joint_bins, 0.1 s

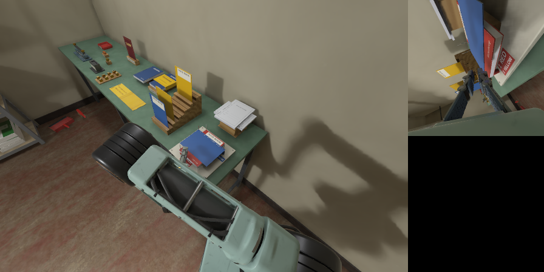R joints -76 67 -6 120 58 -75 105, 406 375 90, 95 22 -24, -26 4 -97, 13. Torso joints 426. Base. Head 16 50. Camera -7 157 758, 62 18 -77, 28 -96 0

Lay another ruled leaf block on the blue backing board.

134 117 126 135 113 143 124 24 128 128 128 128 128 128
